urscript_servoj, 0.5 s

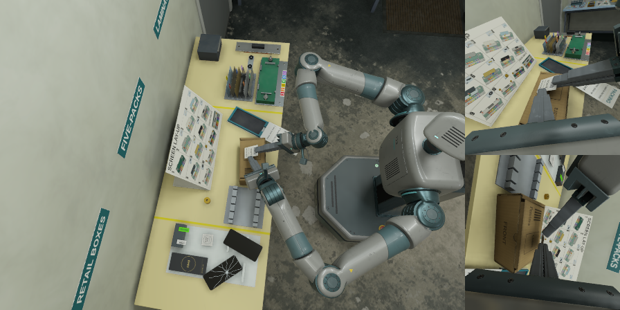R joints 96 22 -86 121 -142 97 1, 681 -20 152, 87 4 -50, 50 3 87, 0. L joints 94 38 -82 98 -82 48 -7, 711 23 144, 34 -71 -62, -91 -42 -3, 0. Torso joints 503. Base. Camera 673 433 1360, 9 -33 -94, -99 -7 -7
servoj([1.6800, 0.3832, -1.5041, 2.1171, -2.4854, 1.6920, 0.0227]) # right
rq_move(254) # right
servoj([1.6393, 0.6617, -1.4314, 1.7076, -1.4281, 0.8380, -0.1171]) # left
rq_move(255) # left
set_torso([0.503])
set_base([0.000, 0.000, 0.0000])

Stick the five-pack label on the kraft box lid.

servoj([1.6754, 0.3835, -1.5078, 2.1193, -2.4914, 1.6918, 0.0258]) # right
rq_move(255) # right
servoj([1.6371, 0.6483, -1.4342, 1.6991, -1.4356, 0.8338, -0.1120]) # left
set_base([0.000, 0.000, -0.0001])
